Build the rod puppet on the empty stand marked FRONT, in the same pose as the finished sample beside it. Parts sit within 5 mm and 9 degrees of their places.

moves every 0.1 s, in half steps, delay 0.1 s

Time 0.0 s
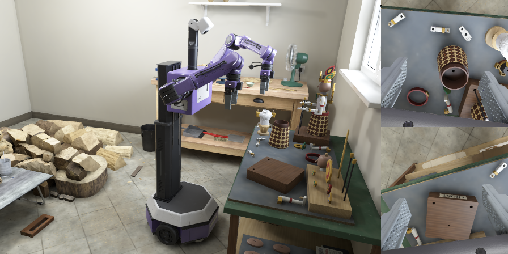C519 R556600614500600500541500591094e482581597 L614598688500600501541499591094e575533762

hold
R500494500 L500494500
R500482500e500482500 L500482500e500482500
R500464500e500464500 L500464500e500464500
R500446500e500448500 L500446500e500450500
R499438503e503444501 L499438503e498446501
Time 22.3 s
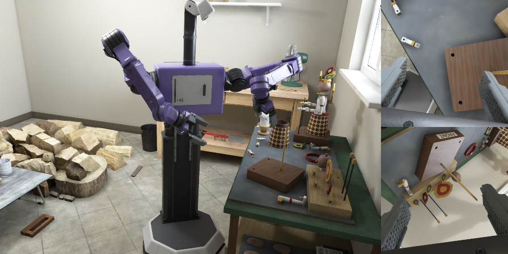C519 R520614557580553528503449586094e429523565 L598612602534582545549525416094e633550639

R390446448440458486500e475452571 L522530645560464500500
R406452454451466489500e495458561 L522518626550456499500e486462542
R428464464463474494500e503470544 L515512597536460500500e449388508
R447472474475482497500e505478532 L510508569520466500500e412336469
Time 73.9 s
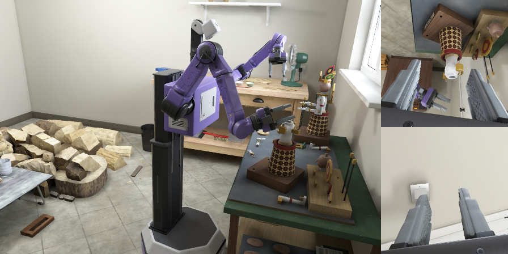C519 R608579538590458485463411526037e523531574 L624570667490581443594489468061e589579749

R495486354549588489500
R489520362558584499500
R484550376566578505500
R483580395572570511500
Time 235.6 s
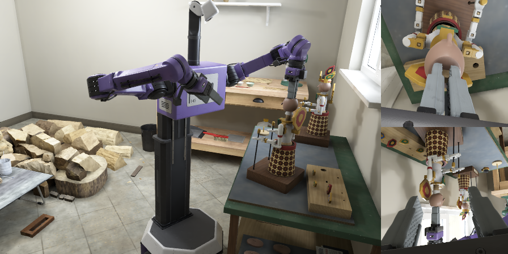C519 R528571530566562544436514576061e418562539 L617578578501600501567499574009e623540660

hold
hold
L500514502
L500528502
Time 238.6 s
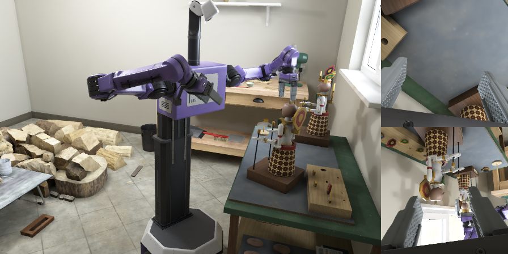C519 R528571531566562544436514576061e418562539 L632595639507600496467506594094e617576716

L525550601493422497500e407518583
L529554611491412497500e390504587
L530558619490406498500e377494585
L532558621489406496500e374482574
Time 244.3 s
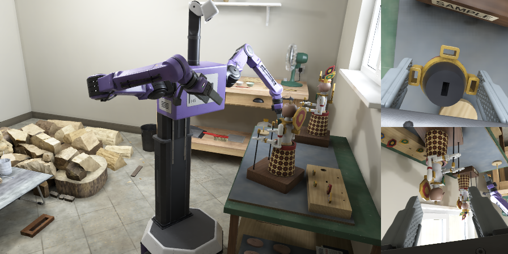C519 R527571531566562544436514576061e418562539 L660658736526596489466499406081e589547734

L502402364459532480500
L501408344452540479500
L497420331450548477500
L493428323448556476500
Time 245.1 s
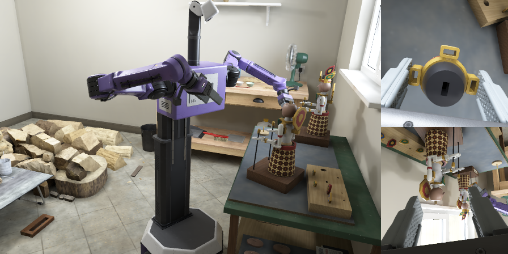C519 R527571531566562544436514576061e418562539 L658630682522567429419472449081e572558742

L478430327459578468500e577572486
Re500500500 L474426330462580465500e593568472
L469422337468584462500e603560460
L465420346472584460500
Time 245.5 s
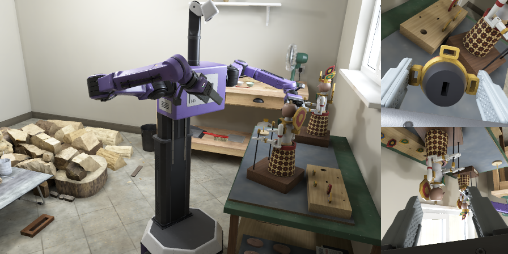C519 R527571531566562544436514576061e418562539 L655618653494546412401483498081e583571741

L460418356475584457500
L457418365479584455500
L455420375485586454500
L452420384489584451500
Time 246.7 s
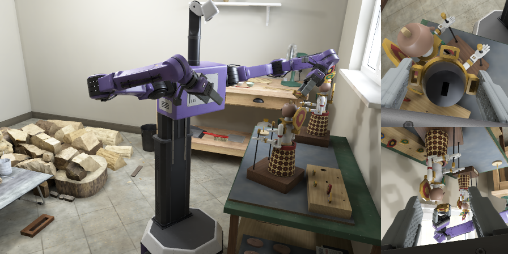C519 R528571530566562544436514576061e418562539 L633580597440575472503537593081e630560686

L434450427524570442500e470416353
L431464430524566446500e453418365
L441490442520554459500e452432398
L455516458516538471500e463456431
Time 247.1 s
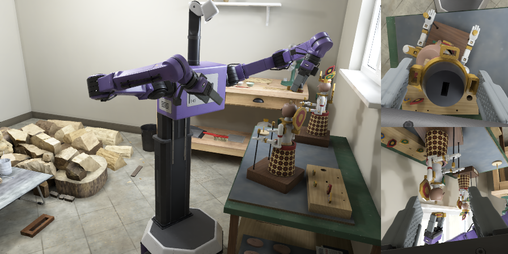C519 R528571530566562544436514576061e418562539 L620570583470595508556511582081e626546660

L474534478508520485500
L491538491503508493500
L500528500
hold
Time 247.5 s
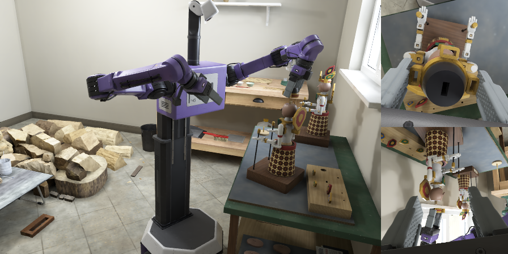C519 R527571530566562544436514576061e418562539 L616575579481597517566500575081e621541651

hold
L498500500
hold
hold
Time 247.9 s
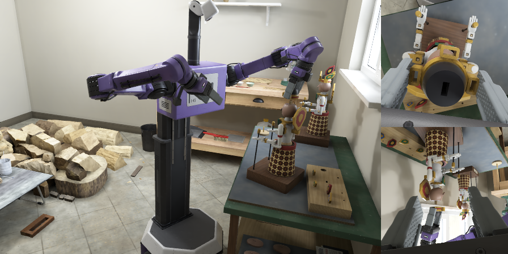C519 R527571530566562544436514576061e418562539 L616576579480597516566501575081e622542652

hold
hold
L498508500
L498518498
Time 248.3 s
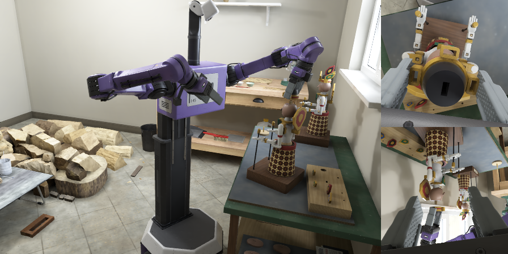C519 R528571531566562544436514576061e418562539 L616576579480597516566501575081e622542652

L500524498502502500500
L502524498
L500516500
hold
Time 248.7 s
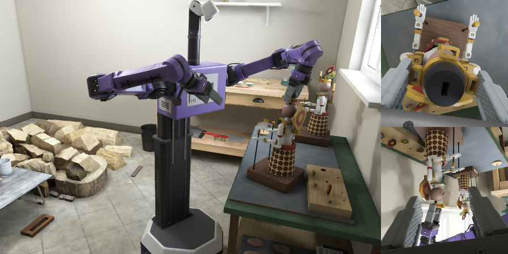C519 R528571530566562544436514576061e418562539 L616580579480597517567500574081e623543652

hold
hold
hold
L500504500
L500510500
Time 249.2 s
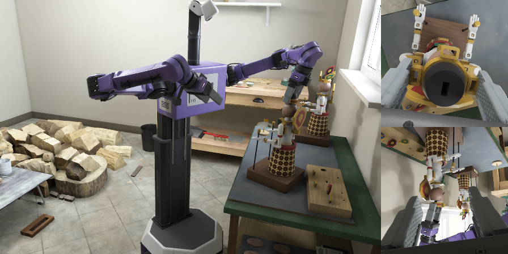C519 R527571531566562544436514576061e418562539 L616581579481597517567500574081e623544652

L500514500
L500514500
hold
L500506500500500500513
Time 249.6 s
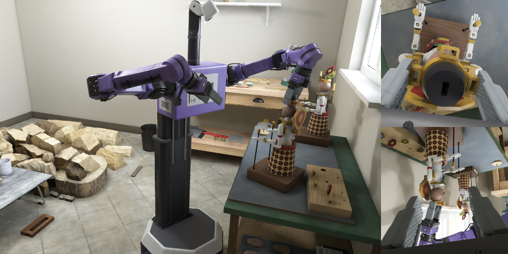C519 R527571530566562544436514576061e418562539 L616583579481597517567500574081e623545652

L500502500
hold
hold
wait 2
R500470500 L504478497e495496495
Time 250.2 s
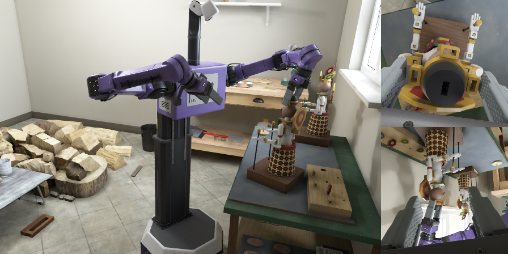C519 R527571530566562544436514576061e418562539 L616584579481597517567500574094e624545652

R500438500 L509456495
R500418500 L513430490496502503500
R500420502 L511416494493508507500
R500444502 L498404512483520521500e481454511
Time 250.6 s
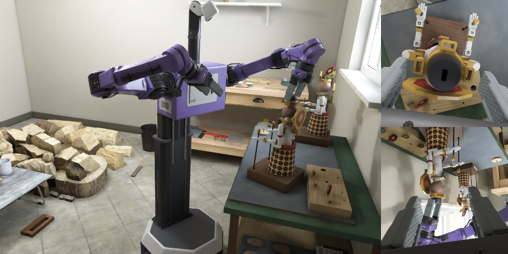C519 R528563530566562544436514576061e420559538 L617578578480597517567501574094e622543650

L485398533473534532500e490458544
L473406551460544542500
L467416562452548546500
L463430566446548547500
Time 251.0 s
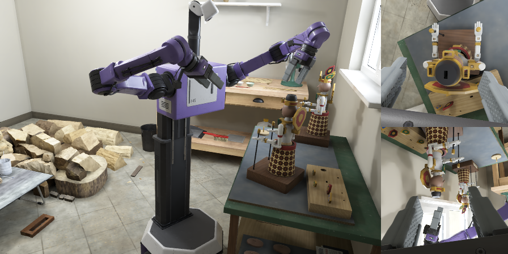C519 R527556530566562544436514576061e422556538 L615559583463593506578527557094e620536656

L462438567442548545500
L460442569438546542500
L458442571433544538500e527564587
L457440577432538534500e519566588
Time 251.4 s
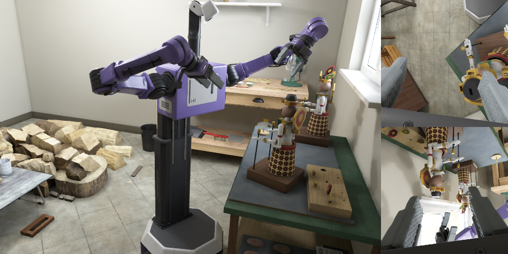C519 R528556530566562544436514576061e422556538 L609549593442581491578558523094e626542671

L458438581436532532500
L463446576449524524500
L469456563464516516500
L479474538
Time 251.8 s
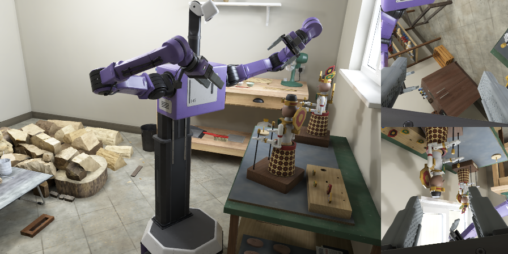C519 R528556531566562544436514576061e422556538 L601538608424561476565573480094e628552686

L488488516492504503500
hold
L500500500
hold
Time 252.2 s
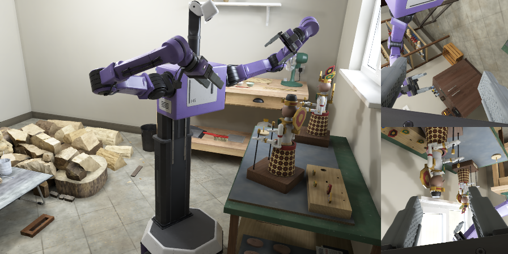C519 R528556530566562544436514576061e422556538 L599535611422558475563573474094e627554691

hold
hold
hold
B500500505
B500500514
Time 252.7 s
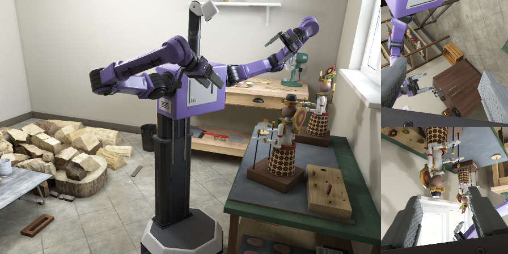C519 R528556531566562544436514576061e422556538 L599535611422558475563573474094e627554691

B500500525
L503500504 B500500535
B500500544
R502500502 B500500552
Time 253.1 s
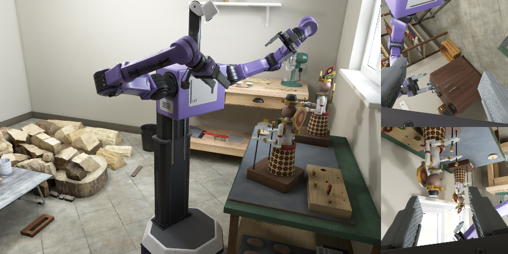C519 R535556532563561548432514572061e429556533 L601535617424558470564573478094e624554699

R502500502 L500500502 B500500559
B500500566
L500500502500498500500 B500500572
B500500576
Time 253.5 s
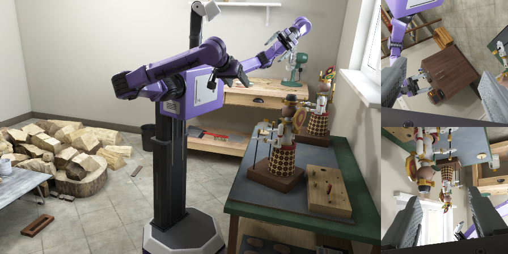C519 R554556540554562558420514559061e450556522 L605536635430558457567573489094e614554719

R502498502 B500500579
B500500581
L498500501 B500500582
B500500582
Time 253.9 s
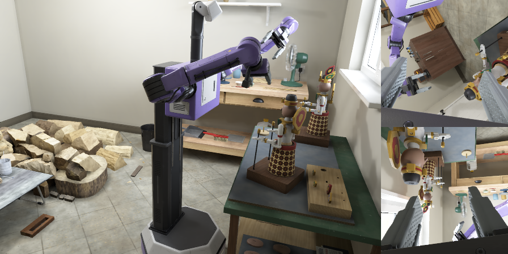C519 R578556556539562569409514539061e480556514 L605536660443558442568573506094e594554744

B500500580
B500500576
B500500572
R498500499 B500500566
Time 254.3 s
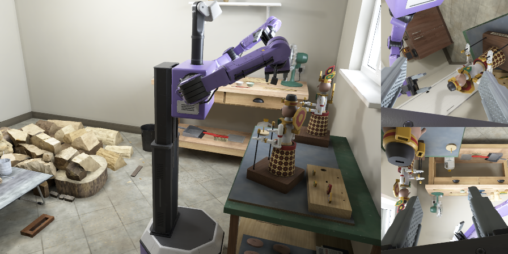C519 R598556577521562576402514516061e512556513 L599536685458558430564573522094e568554763

B500500560
B500500552
L501500498 B500500544
B500500534
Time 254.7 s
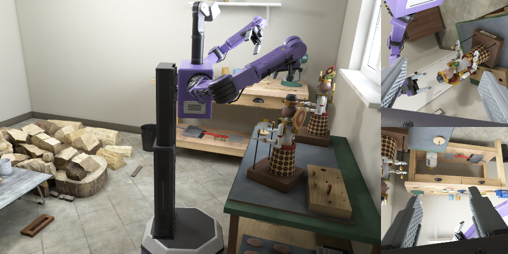C519 R609556596507562578401514498061e536556517 L590536702472558423560573533094e546554774

R499500496 L501500496 B500500524
B500500514
L502498496500502500500
L500498497
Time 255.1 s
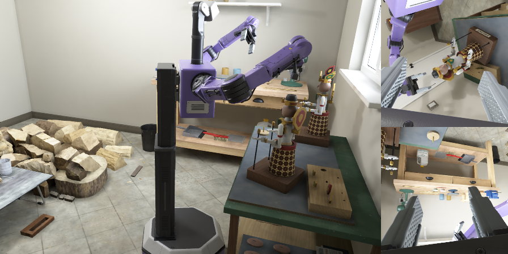C519 R612556604501562579401514490061e546556521 L586536709478558421557573538094e536554777

hold
hold
hold
E497500
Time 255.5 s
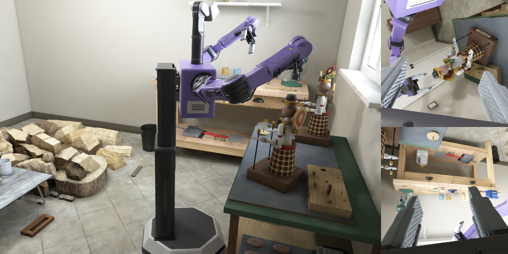C519 R612556604501562579401514490061e546556521 L586535708477558422557573537094e536554777

E480500
E452500
E419500
E388501
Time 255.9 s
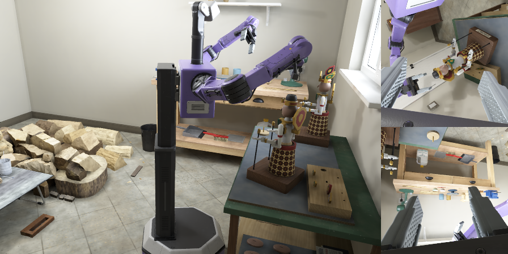C519 R612556604501562579401514490061e546556520 L586535708477558422557573537094e536554777

E364501
E351502
E350502
E361502
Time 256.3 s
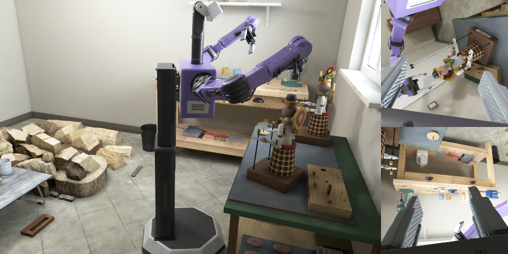C519 R612556604501562579401514490061e546556520 L586535708477558422557573537094e536554777

E383501
E414501
E450500
hold
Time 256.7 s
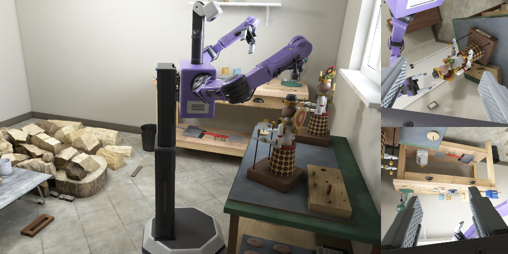C519 R612556604501562579401514490061e546556520 L586535708477558422557573537094e536554777

hold
hold
hold
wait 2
R513498475496500502500
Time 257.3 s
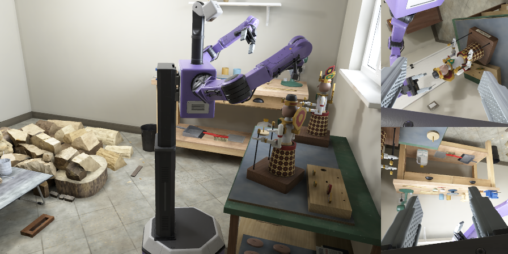C519 R612556604501562579401514490061e546556521 L586535708477558422557573537094e536554777

R529496445493502503500
R550502406485504506500
R563516381478506509500
R571536364470508512500
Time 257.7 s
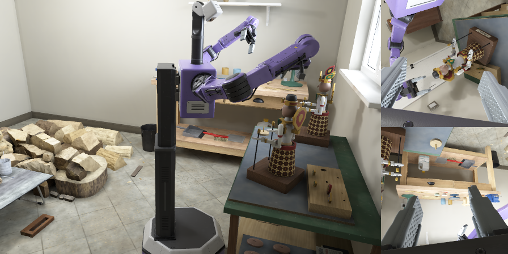C519 R618556593500566575401511491061e547555521 L586535709477558422557573537094e536554777

R572556360462510514500
R569578363454512515500
R564594367449516517500
R561610375446518516500
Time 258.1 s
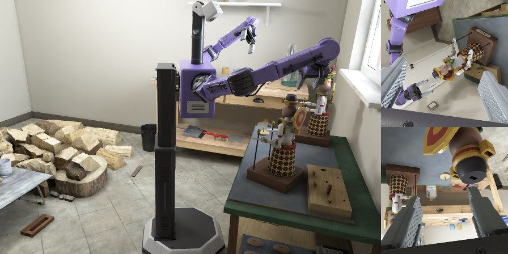C519 R628564572499578562400503494061e552551524 L586535708477558422557573537094e536554777

R555622382443520515500
R551632388440520512500
R545636395439520510500
R541640401441520509500
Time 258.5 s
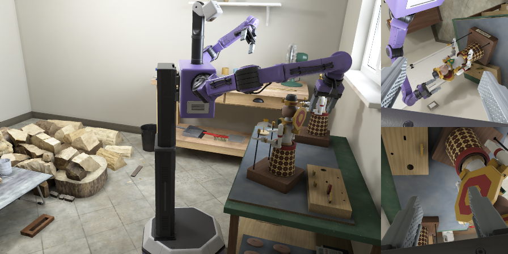C519 R639587550495595530401493508061e558548529 L586535708477558422557573537094e536554777

R537644407444520506500
R536648414447520503500
R532650420451518501500
R528652426457516501500
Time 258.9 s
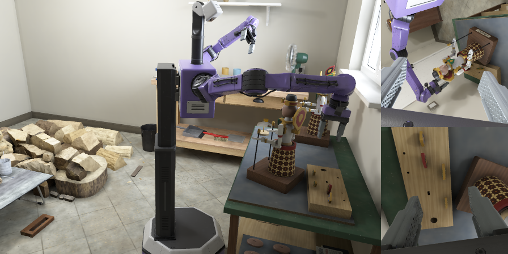C519 R646612534493600499403493522061e565552532 L586535708477558422557573537094e536554777

R524652434461514499500
R519642442471510499500
R513626453480506498500
R504600468
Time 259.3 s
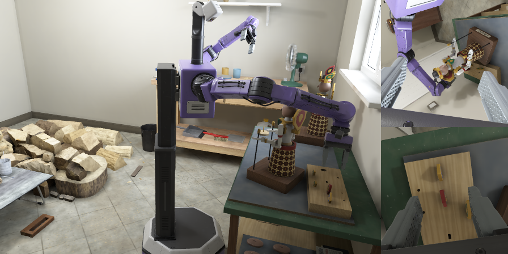C519 R650637523491597479405498531061e573560536 L586535708477558422557573537094e536554777

R498572479
R498542490497500499500
hold
hold
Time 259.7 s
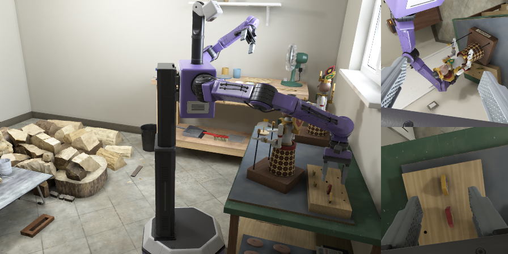C519 R650649519491597476405499532061e576567538 L586535708477558422557573537094e536554777

hold
hold
hold
R496524491499500498463
R495550483499498498500
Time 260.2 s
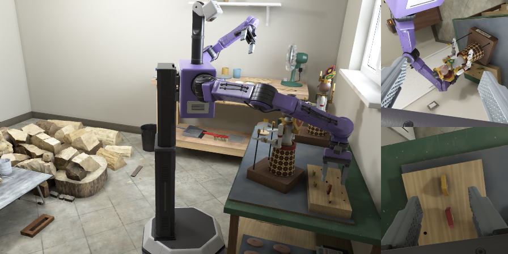C519 R650649519492597476405500531061e576567538 L586535708477558422557573537094e536554777

R493566479
R496562480
R496550486
R496536491
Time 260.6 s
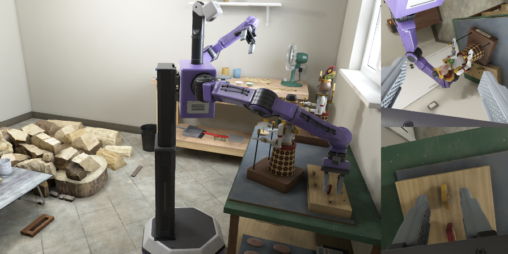C519 R649660516492597475405500531026e577572539 L586535708477558422557573537094e536554777

R498520496
hold
hold
hold
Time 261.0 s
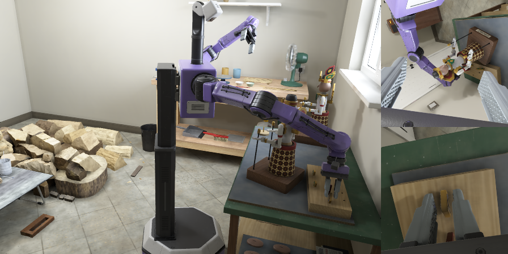C519 R649663515492597475405500531024e577575539 L586535708477558422557573537094e536554777

R499500498500500500476
hold
hold
hold
hold
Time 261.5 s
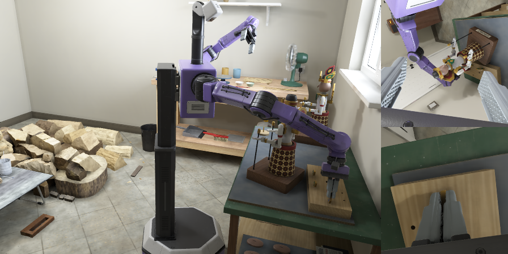C519 R649663515492597475405500531007e577575539 L586535708477558422557573537094e536554777

hold
R500482500 L503512471498498501500
R501462502 L508524436497494503500
R501436502 L515542394494490507500
R497416503500502500500 L518552367489484511500
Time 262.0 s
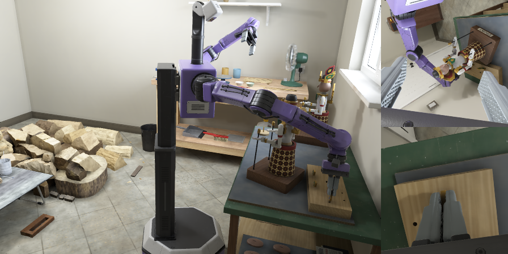C519 R649661515493597475405501531007e577574539 L587537704477557421556574537094e537554776

R492388512500506500500 L521558348484478513500
R485366521500512500500 L522562339481474517500e533514491
R478350535501518502500 L523560337477470518500e541514485
R472344542501524502500 L524560338474468522500e550514479
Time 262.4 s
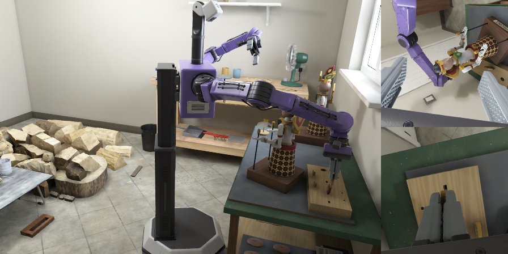C519 R647640517492597475406501534007e572564535 L591548676483548414544582537094e541555775

R469344550501528502500 L524560338472468522500e558512472
R467346555501532502500 L524560338471470525500
R463348561501534502500 L523560337471472523500
R460348566501532502500 L524560338472476522500
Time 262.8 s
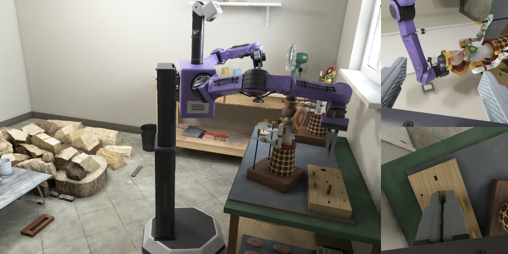C519 R642613526489597477413501549007e566552532 L594558647493532406526592529094e552557770

R456352570502530504500 L524560343475478519500
R453356576502526504500 L520558351481482517500
R450362584499520503500 L517550374486486512500
R446366589499512503500 L512540404490492508500
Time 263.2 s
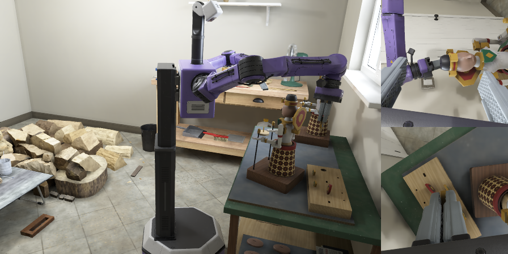C519 R635588538485597480423501563007e561541535 L598569620501519402512597519094e568558756

R442374600 L507524443
R437384609501504502500 L503512475
R431398620
R427418626
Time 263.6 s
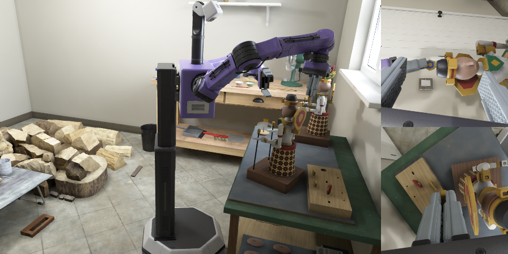C519 R625566555484597480425501566007e556529540 L599573610503516401509598516094e575560746

R426448628
R429478621
R444514595
R461540564
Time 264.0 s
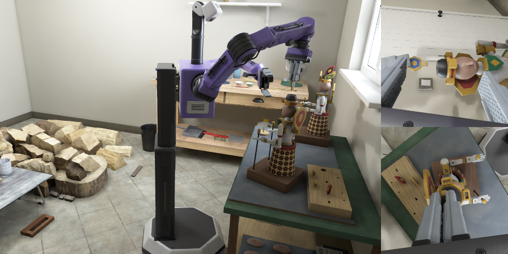C519 R612558576484597480425501567007e552523544 L599573611503516401509598516094e575560746

R482552534
R493548514
R500530504
hold
